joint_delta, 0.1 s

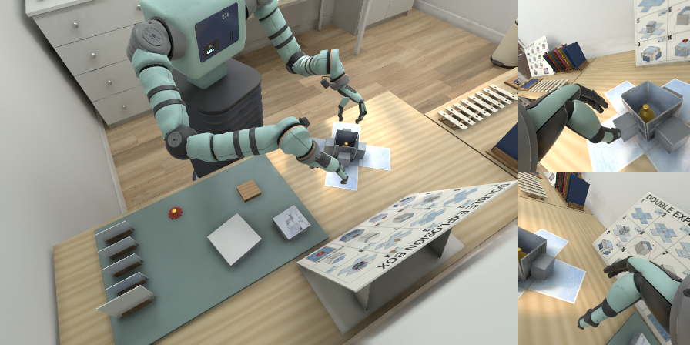R joints 59 37 -39 80 73 -72 56, 630 -117 100, -5 27 -96, 98 19 0, 81, tips 13 -9 103, 18 89 104, 3 89 105. L joints 33 15 -15 107 37 -102 92, 561 133 87, 20 -36 -91, -91 -42 -3, 41, tips 13 -13 104, 18 -67 105, 3 -66 105. Torso joints 239. Base. Camera 814 -574 740, -43 42 -80, 75 65 -7

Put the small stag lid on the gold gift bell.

R482557497549450437616500t500498499i500500500m500501500 L500500500499499500500501t500500500i500501500m500500500 B500500500
